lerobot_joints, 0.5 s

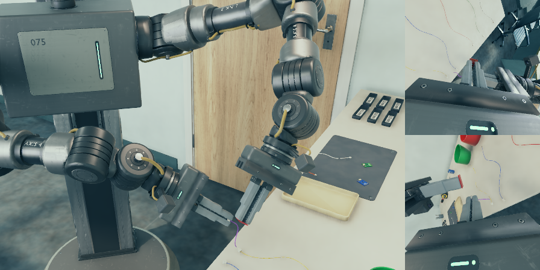R joints 71 -14 -71 58 -39 -13 -55, 582 306 122, 24 82 -52, 34 -57 -74, 2. L joints -56 130 32 95 -15 26 -39, 616 335 151, 35 -55 -76, -20 -84 51, 6. Torso joints 668. Camera 1181 144 645, -86 17 -48, 19 98 0
{"right_j1.pos": 70.7, "right_j2.pos": -14.4, "right_j3.pos": -71.3, "right_j4.pos": 58.4, "right_j5.pos": -39.0, "right_j6.pos": -13.3, "right_j7.pos": -54.5, "right_grip.pos": 2, "left_j1.pos": -55.9, "left_j2.pos": 129.7, "left_j3.pos": 31.8, "left_j4.pos": 95.3, "left_j5.pos": -14.6, "left_j6.pos": 25.5, "left_j7.pos": -39.4, "left_grip.pos": 5, "t1.pos": 668.2}

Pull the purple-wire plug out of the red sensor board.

{"right_j1.pos": 70.7, "right_j2.pos": -14.3, "right_j3.pos": -71.3, "right_j4.pos": 58.5, "right_j5.pos": -39.0, "right_j6.pos": -13.3, "right_j7.pos": -54.5, "right_grip.pos": 0, "left_j1.pos": -44.1, "left_j2.pos": 119.6, "left_j3.pos": 23.2, "left_j4.pos": 103.1, "left_j5.pos": -29.5, "left_j6.pos": 20.8, "left_j7.pos": -35.2, "left_grip.pos": 0, "t1.pos": 668.3}
